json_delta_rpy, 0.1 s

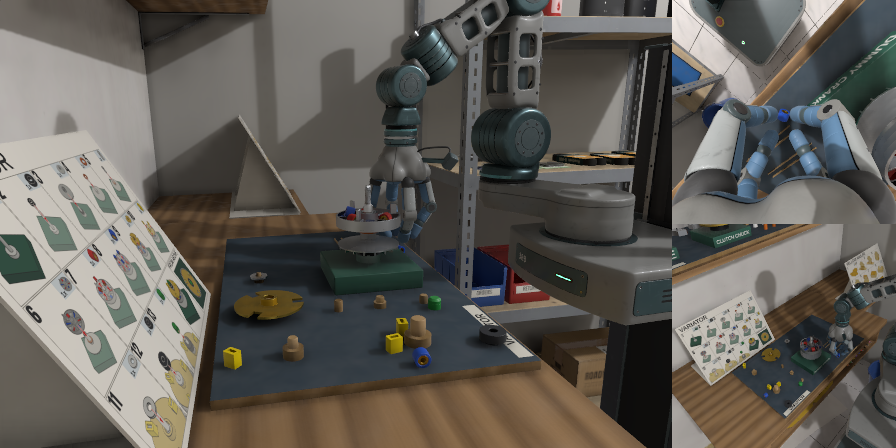R 368 -123 920, 0 0 -100, 100 -7 0, 29, tips 0 -24 157, 24 0 158, 0 24 158, -24 0 158. Base. Camera 693 725 1154, -23 -94 -24, -97 24 -2

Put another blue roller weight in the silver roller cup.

{}
